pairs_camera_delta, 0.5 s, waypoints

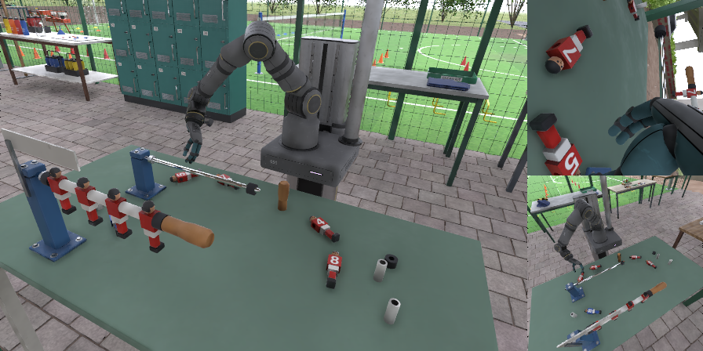R -258 -64 1076, -47 86 20, 46 44 -77, 45, tips 13 10 104, 18 68 105, 4 68 105. Base. Camera 560, 3 -87 -48

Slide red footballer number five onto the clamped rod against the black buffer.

position x=-2 y=+59 z=+35 rotation rx=+0.7 ry=-1.5 rz=-0.7 grip=+1 thumb thumb_x=+0 thumb_y=+0 thumb_z=+0 index index_x=+0 index_y=+0 index_z=+0 | base forward=+0 left=+0 turn_left=+0.0
